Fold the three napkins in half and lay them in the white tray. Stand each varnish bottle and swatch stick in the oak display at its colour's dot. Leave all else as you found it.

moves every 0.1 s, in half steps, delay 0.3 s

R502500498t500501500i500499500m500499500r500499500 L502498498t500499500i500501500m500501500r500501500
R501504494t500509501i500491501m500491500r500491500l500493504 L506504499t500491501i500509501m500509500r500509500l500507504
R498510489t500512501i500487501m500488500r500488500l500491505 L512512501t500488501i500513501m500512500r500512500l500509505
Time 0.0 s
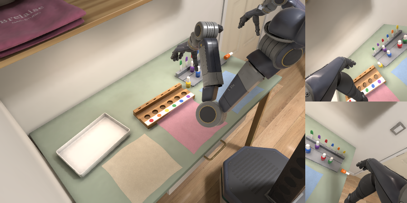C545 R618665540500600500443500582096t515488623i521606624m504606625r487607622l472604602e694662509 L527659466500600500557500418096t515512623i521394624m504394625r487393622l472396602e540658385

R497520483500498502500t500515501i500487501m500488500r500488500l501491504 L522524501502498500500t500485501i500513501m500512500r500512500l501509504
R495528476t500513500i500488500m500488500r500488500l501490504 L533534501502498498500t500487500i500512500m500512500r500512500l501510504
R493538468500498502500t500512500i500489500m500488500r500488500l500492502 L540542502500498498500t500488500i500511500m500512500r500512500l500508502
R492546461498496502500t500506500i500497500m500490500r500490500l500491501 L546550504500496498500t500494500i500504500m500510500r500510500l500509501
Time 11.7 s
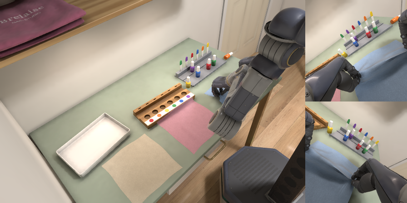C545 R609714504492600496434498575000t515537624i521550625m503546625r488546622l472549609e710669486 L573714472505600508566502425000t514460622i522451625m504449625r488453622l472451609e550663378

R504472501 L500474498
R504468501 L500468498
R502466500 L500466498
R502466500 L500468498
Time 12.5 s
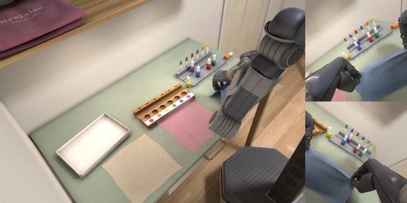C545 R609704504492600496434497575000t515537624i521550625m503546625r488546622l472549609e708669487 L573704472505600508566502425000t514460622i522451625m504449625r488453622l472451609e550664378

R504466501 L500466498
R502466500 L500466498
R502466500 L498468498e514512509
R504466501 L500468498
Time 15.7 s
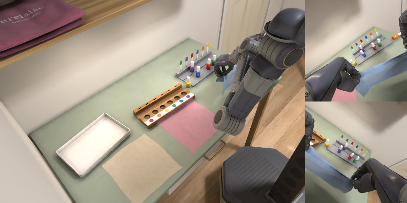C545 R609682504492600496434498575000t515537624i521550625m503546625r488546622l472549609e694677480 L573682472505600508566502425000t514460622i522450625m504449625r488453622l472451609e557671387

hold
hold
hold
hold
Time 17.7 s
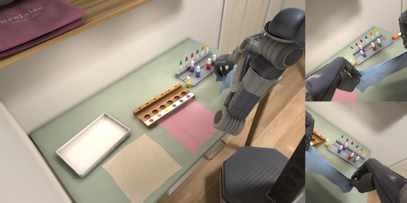C545 R609682504492600496434498575000t515537624i521550625m503546625r488546622l472549609e694677480 L573682472505600508566502425000t514459622i523450626m505448626r488453622l472451609e557671387

hold
hold
hold
hold
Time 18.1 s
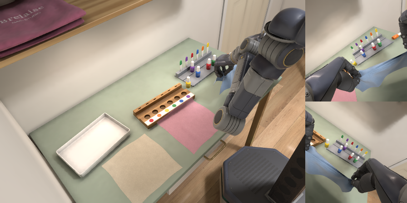C545 R609681504492600496434498575000t515537624i521550625m502546625r488546622l472549609e694677480 L573681472505600508566502425000t514459622i523450626m505448626r488453622l472451609e557671387

hold
hold
hold
hold
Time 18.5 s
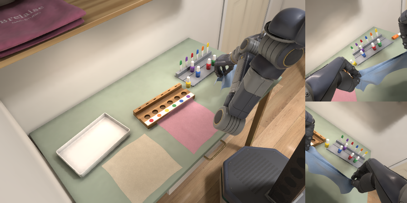C545 R609681504492600496434498575000t515537624i521550625m502546625r488546622l472549609e694677480 L573682472505600508566502425000t514459622i523451625m505448626r488453622l472451609e557671387

hold
hold
hold
hold
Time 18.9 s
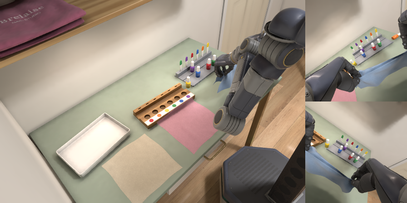C545 R609681503492600496434498575000t515537624i521550625m502546625r488546622l472549609e694677480 L573681472505600508566502425000t514459622i523451625m505448626r488453622l472451609e557671387

hold
L499498496
hold
hold
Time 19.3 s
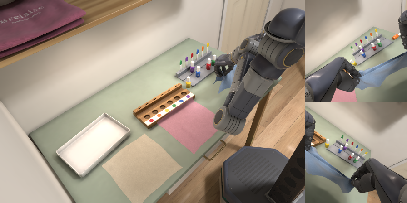C545 R609681503492600496434498575000t515537624i521550625m502546625r488546622l472549609e694677480 L573682472505600508566502425000t514459622i523451625m505448626r488453622l472451609e558671387

hold
hold
hold
hold
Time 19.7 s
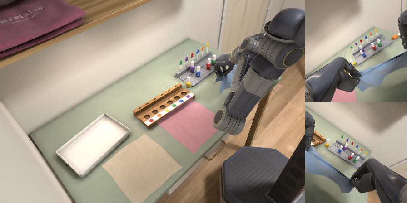C545 R609681503492600496434498575000t515537624i521550625m502546625r488546622l472549609e694677480 L573682472505600508566502425000t514459622i523451625m505448626r488453622l472451609e557671387

hold
hold
hold
hold
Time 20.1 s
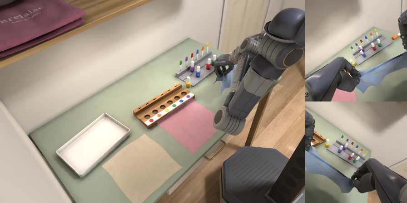C545 R609681503492600496434498575000t515537624i521550625m502546625r488546622l472549609e694677480 L573681472505600508566502425000t514459622i523451625m505448626r488453622l472451609e558671387

hold
hold
hold
hold
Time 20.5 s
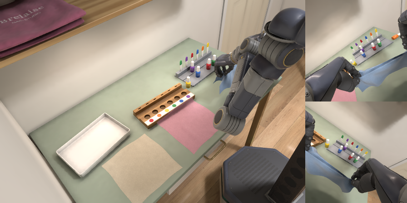C545 R609681503492600496434498575000t515537624i521550625m502546625r488546622l472549609e694677480 L573681472505600508566502425000t514459622i523451625m505448626r488453622l472451609e557671387

hold
hold
hold
hold
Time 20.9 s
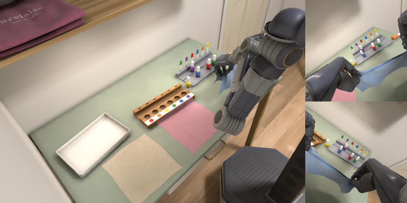C545 R609681503492600496434498575000t515537624i521550625m502546625r488546622l472549609e694677480 L573681472505600508566502425000t514459622i523451625m505448626r488453622l472451609e557671387

hold
hold
hold
hold
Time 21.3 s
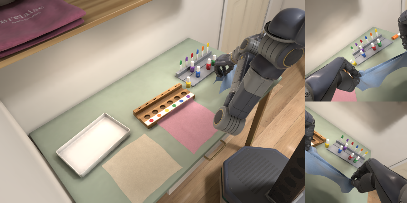C545 R609681503492600496434498575000t515537624i521550625m502546625r488546622l472549609e694677480 L573681472505600508566502425000t514459622i523451625m505448626r488453622l472451609e557671387

hold
hold
hold
hold
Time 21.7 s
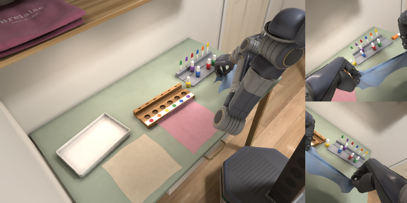C545 R609681503492600496434498575000t515537624i521550625m502546625r488546622l472549609e694677480 L573681472505600508566502425000t514459622i523451625m505448626r488453622l472451609e557671387

hold
hold
hold
hold
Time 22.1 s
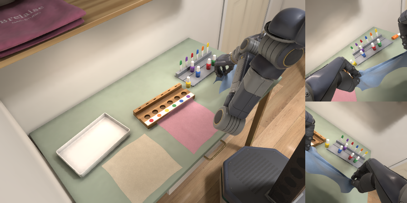C545 R609681503492600496434498575000t515537624i521550625m502546625r488546622l472549609e694677480 L573681472505600508566502425000t514459622i523450626m505448626r488453622l472451609e557671387

hold
hold
hold
hold
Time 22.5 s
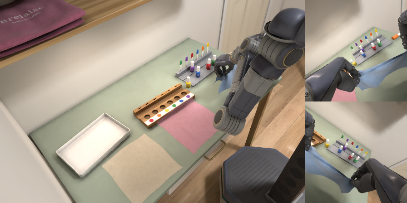C545 R609681503492600496434498575000t515537624i521550625m502546625r488546622l472549609e694677480 L573681472505600508566502425000t514459622i523450625m505448626r488453622l472451609e557671387

hold
hold
hold
hold
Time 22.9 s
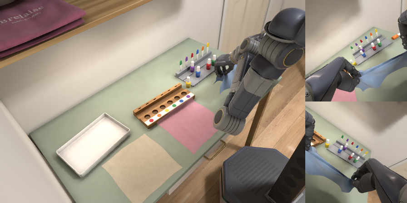C545 R609681503492600496434498575000t515537624i521550625m502546625r488546622l472549609e694677480 L573681472505600508566502425000t514459622i523451625m505448626r488453622l472451609e557671387

hold
hold
hold
hold
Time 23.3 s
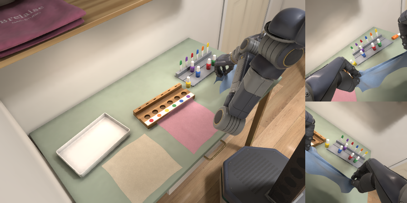C545 R609681503492600496434498575000t515537624i521550625m502546625r488546622l472549609e694677480 L573681472505600508566502425000t514459622i523451625m505448626r488453622l472451609e557671387

hold
hold
B500503502
B501511507
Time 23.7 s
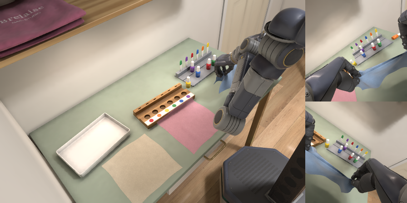C545 R609681503492600496434498575000t515537624i521550625m502546625r488546622l472549609e694677480 L573681472505600508566502425000t514459622i523451625m505448626r488453622l472451609e557671387

B503521513
B504530519
B504539524
B505547529
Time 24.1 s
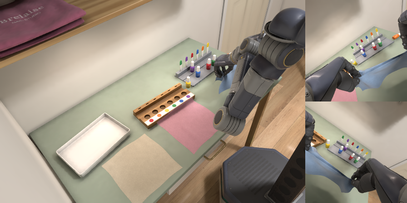C545 R607682503491600495433498574000t515537624i521550625m502546625r488546622l472549609e692677479 L571681471505600508567502426000t514459622i523451625m505448626r488453622l472451609e556671385

B505553533
R502498500 B506558537
B506562539
B506564541
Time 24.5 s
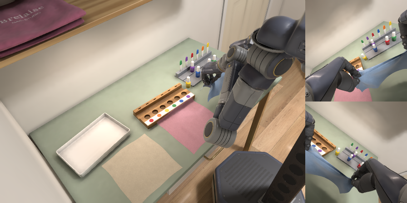C545 R586682491492600495428498569000t515537624i521550625m502546625r488546622l472549609e673677474 L552681457505600508572502431000t514459622i523451625m505448626r488453622l472451609e544671370

B506565541
B506565541
B506563540
B505560538
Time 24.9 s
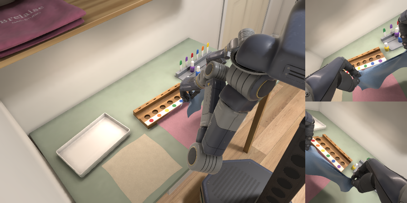C545 R554682470493600494420498560000t515537624i521550625m502546625r488547622l472549609e642677463 L525682431504600509580502440000t514459622i522451625m505448626r488453622l472451609e527671345

B505555534
B505548530
B505541526
B504533521
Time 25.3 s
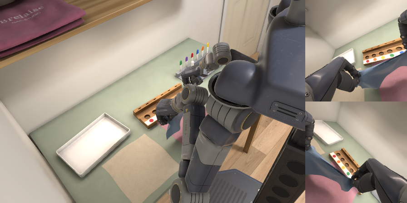C545 R524681443494600494413498550000t515537624i521550625m502546625r488547622l472549609e612677448 L500682401503600509587502450000t514459622i522451625m505448626r488453622l472451609e512671316

B503524516
B502514510
hold
hold
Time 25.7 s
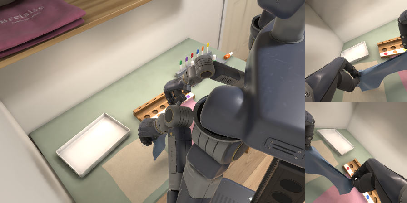C545 R505681423494600493410498543000t515537624i521550625m502546625r488546622l472549609e593677436 L485682380502600509590502457000t513459622i522451625m505448626r488453622l472451609e505671296

hold
hold
hold
hold
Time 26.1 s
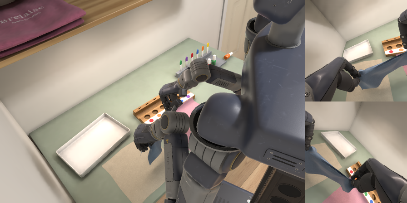C545 R502681419494600493409498541000t515537624i521550625m502546625r488546622l472549609e590677433 L482681376502600509591502459000t513459622i522451625m505448626r488453622l472451609e503671292

hold
hold
R502500500500500500500 L502498500
hold
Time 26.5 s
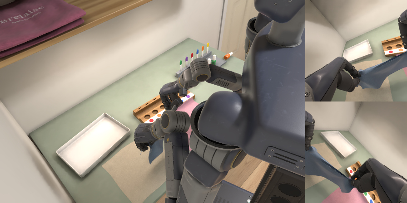C545 R502681419494600493409498541000t515537624i521550625m502546625r488547622l472549609e590677433 L482682376502600509591502459000t513459622i522451625m505448626r488453622l472451609e503671292

hold
hold
hold
L502500498
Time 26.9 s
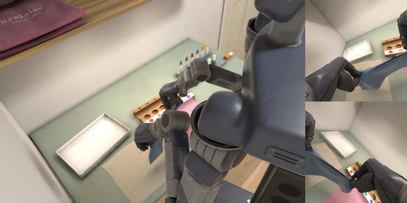C545 R502682419494600493409498541000t515537624i521550625m502546625r488546622l472549609e590677433 L483681376502600509591502459000t513459622i522451625m505448626r488453622l472451609e503671293

hold
hold
hold
hold
hold
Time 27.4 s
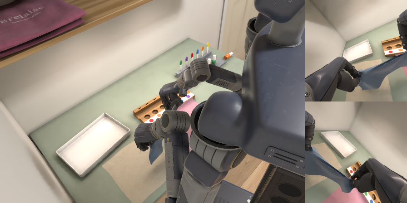C545 R502682419494600493409498541000t515537624i521550625m502546625r488547622l472549609e590677433 L483681376502600509591502459000t513459622i522451625m505448626r488453622l472451609e503671293

hold
hold
hold
hold
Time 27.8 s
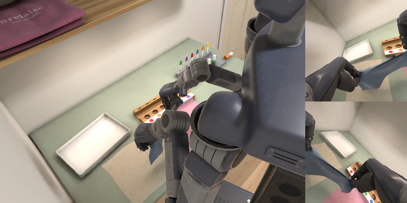C545 R502682419494600493409498541000t515537624i521550625m502546625r488546622l472549609e590677433 L483681376502600509591502459000t513459622i522451625m505448626r488453622l472451609e503671293

hold
hold
hold
hold
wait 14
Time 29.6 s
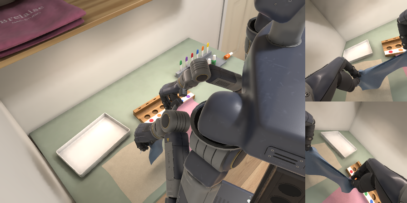C545 R502682419494600493409498541000t515537624i521550625m502546625r488546622l472549609e590677433 L483681376502600509591502459000t513459622i522451625m505448626r488453622l472451609e503671293

hold
hold
hold
hold
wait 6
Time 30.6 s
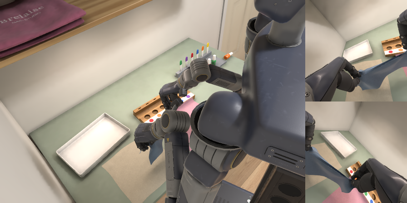C545 R502682419494600493409498541000t515537624i521550625m502546625r488547622l472549609e590677433 L483681376502600509591502459000t513459622i522451625m505448626r488453622l472451609e503671293

hold
hold
hold
hold
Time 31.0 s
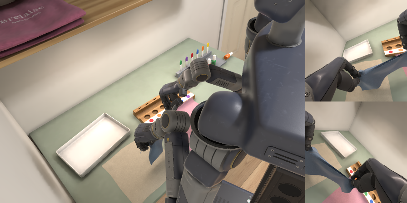C545 R502682419494600493409498541000t515537624i521550625m502546625r488546622l472549609e590677433 L483681376502600509591502459000t513459622i522451625m505448626r488453622l472451609e503671293

hold
hold
hold
hold
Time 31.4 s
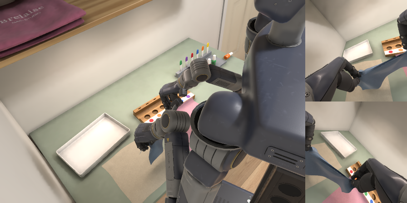C545 R502682419494600493409498541000t515537624i521550625m502546625r488546622l472549609e590677433 L483681376502600509591502459000t513459622i522451625m505448626r488453622l472451609e503671293

hold
R498498502 L494500499
R489498504502502502500 L485500501502502500500
R478500506502504502500 L475498503502504502500
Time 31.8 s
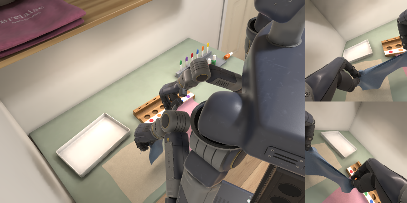C545 R502682419494600493409498541000t515537624i521550625m502546625r488546622l472549609e590677433 L483681376502600509591502459000t513459622i522451625m505448626r488453622l472451609e503671293

R472500504502504502500 L466498505501504504500
R466500507503506503500 L457500509503504505500
R459500510505506505500 L451500510503506505500
R458500507503506505500 L451500510503506505500
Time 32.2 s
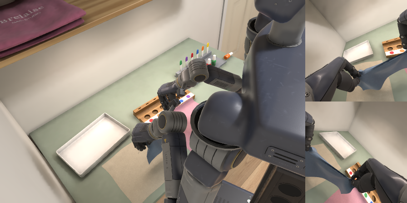C545 R499681420493600493410497542000t515537624i521550625m502546625r488547622l472549609e587678431 L479681377501600510591503458000t513459622i522451625m505448626r488453622l472451609e503671292

R457498509503508505500 L450498512503506505500
R455498509503506505500 L448498512503506505500
R456500507503506505500 L448498512503506505500
R456500507503506507500 L451498510503506505500
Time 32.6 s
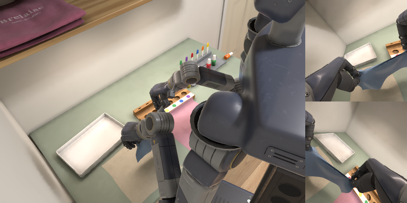C545 R491682421491599495412494546000t515537624i521550625m502546625r488546622l472549609e580677435 L469682379499599512589507454000t513459622i522451625m505448626r488453622l472451609e501670292

R456498507503506507500 L451498510503506505500
R458498507503508505500 L448500512503506505500
R458498507503508505500 L448500512503506505500
R456498507503506505500e464482517 L450498512503506505500e472482496
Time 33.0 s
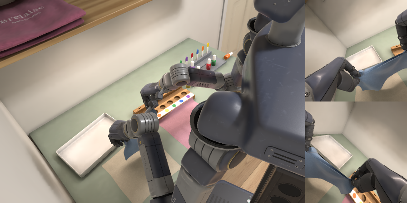C545 R482682423488599498414491550000t515537624i521550625m502546625r488546622l472549609e571674440 L459682381497599513587509451000t513459622i522451625m505448626r488453622l472451609e497668292

R456498507505506507500e464482515 L450498512503506505500e472480496
R458498507505506507500e465484511 L448498512505506505500e474484499
R458500507503506505500 L451498510505506505500
R458500507501506504500 L450498512503508505500
